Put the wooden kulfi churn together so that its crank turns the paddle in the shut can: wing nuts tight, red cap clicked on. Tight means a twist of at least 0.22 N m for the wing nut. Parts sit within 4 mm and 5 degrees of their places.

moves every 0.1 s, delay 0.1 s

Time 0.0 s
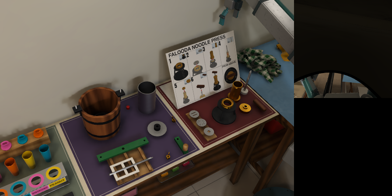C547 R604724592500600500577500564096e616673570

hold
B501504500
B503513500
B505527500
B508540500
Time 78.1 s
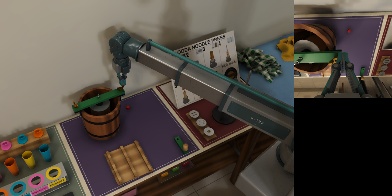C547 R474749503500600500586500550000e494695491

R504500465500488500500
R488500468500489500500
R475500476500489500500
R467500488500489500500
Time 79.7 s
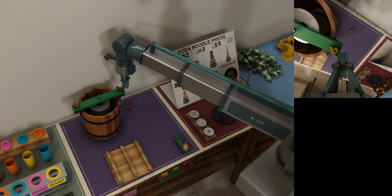C547 R477749499500600500551500586000e497695487

R477500473500488500500
R469500485500488500500
R465500500500488500500
R469500515500489500500
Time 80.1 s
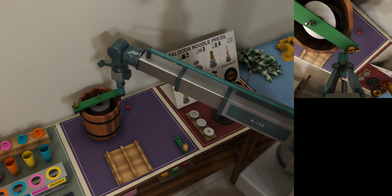C547 R469749491500600500539500592000e491695480

R477500527500489500500
R492500533500489500500
R508500535500489500500
R521501528500488500500
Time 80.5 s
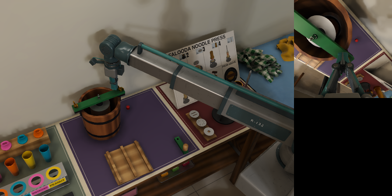C547 R464749499500600500529500596000e485695485

R531501516500488500500
R535500501500488500500
R533500486500489500500
R523500474500489500500
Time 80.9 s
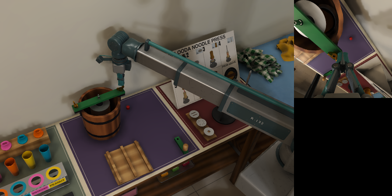C547 R472750503500600500516500599000e492695491

R509500466500489500500
R494500466500488500500
R480500471500488500500
R470500484500488500500
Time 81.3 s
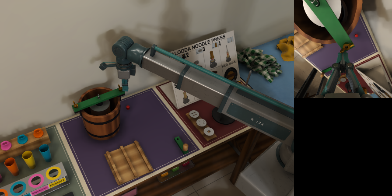C547 R475750494500600500504500600000e498696483

R465500498500489500500
R467500511500489500500
R476500524500489500500
R490501532500488500500
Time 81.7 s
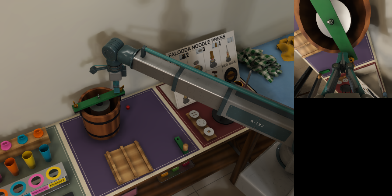C547 R465750493500600500491500600000e489695481

R504501535500488500500
R518501529500488500500
R528500516500489500500
R529497506500491500500
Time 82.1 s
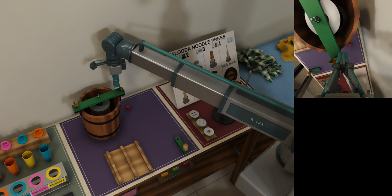C547 R466750503500600500478500598000e487695489

R522491502
R510488497500497500536
R500487492
R495490486
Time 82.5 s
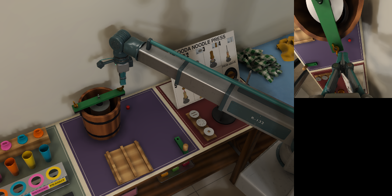C547 R473747503500600500472500596000e494694491

R492494483
R493498484
R495500489
hold
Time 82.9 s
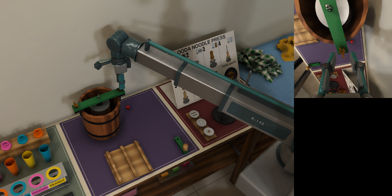C547 R471745498500600500472500596036e492692487

R499500498
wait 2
R500506501500502500500
R500513502500504500500
R500518502500505500500
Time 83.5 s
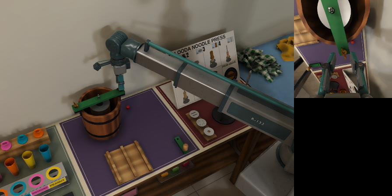C547 R470746497500600500472500596036e492692485

R500519501
R500513500
R500508500
hold
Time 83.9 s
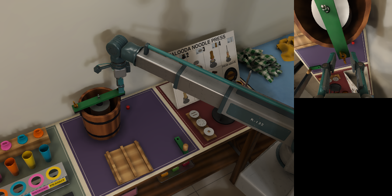C547 R470751498500600500476500597036e492697486

R500501500500500500464
hold
hold
hold
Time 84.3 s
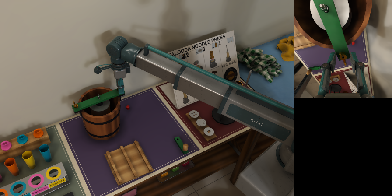C547 R470752498500600500477500597036e492697486

hold
hold
hold
hold
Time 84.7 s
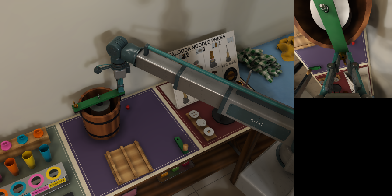C547 R470752498500600500477500597016e492697486

hold
hold
R500500500500518500500
R500500500500537500500
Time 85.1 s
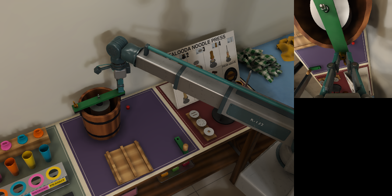C547 R470752498500600500477500597016e492697486

R500500500500553500500
R500500500500559500500
R500500500500561500500
R500500500500561500500
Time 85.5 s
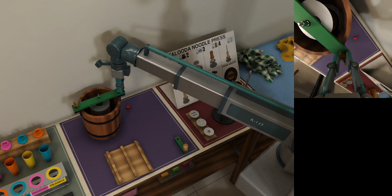C547 R470752498500600500529500596016e492697486

R500500500500562500500
R500500500500562500500
R500500500500562500500
R500500500500561500500
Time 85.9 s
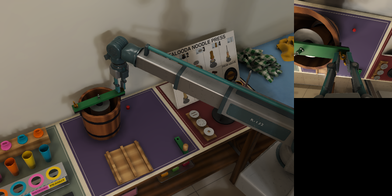C547 R470752498500600500582500557016e492697486

R500500500500554500500
R500500500500545500500
R500500500500531500500
hold
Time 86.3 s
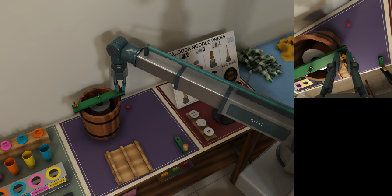C547 R470752498500600500600500505016e492697485

hold
hold
hold
hold
R500500500500501500516
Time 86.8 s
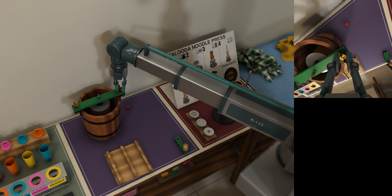C547 R470752498500600500600500495016e492697485

hold
hold
hold
hold
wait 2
